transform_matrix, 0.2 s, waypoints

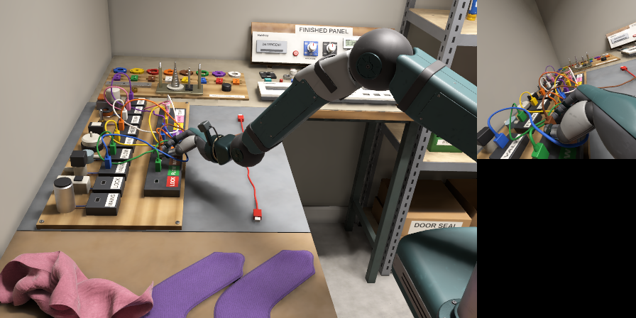R 555 605 58, 3 90 -44, 100 -3 2, 5, tips 17 32 124, 17 59 125, 7 45 63. Base. Camera -442 523 608, 87 -9 -49, -7 -100 6
matrix: -0.002 0.999 0.035 0.555 0.441 -0.030 0.897 0.605 0.898 0.017 -0.441 0.058; gripper: 0.005; thumb: 0.017 0.032 0.124; index: 0.017 0.059 0.125; middle: 0.007 0.045 0.063
base: 0.000 0.000 0.000

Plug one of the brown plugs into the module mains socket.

matrix: 0.004 0.999 0.032 0.555 0.451 -0.030 0.892 0.605 0.892 0.010 -0.451 0.059; gripper: 0.012; thumb: 0.015 0.027 0.124; index: 0.015 0.067 0.125; middle: 0.006 0.044 0.070
base: -0.001 0.000 0.000
